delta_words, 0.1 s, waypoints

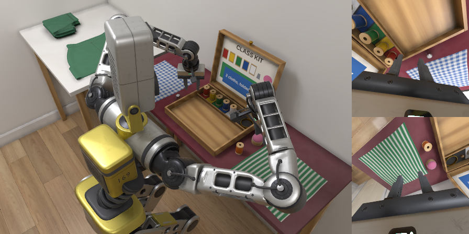R 270 772 677, 19 98 7, -34 0 94, 40. L 49 852 1046, 6 99 15, -99 4 13, 40. Base. Camera 934, -2 70 71, 100 3 0

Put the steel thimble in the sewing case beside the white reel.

R right 0 tipaway 0 L left 52 down 10 away 14 tipnear 4 ccw 19 tipleft 2 B500500500
